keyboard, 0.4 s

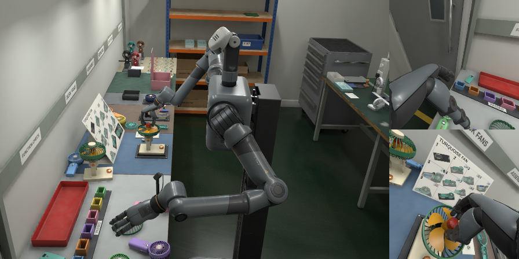R -229 940 1959, 0 100 0, -96 0 29, 35, tips 17 21 123, 26 72 125, 6 72 124, -13 40 66. L -203 895 1069, -43 76 48, 74 -1 67, 96, tips 17 13 122, 29 -106 123, 6 -107 125, -18 -107 121. Base. Camera 1128, 2 44 90, 100 -4 0

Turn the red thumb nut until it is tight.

R> q14
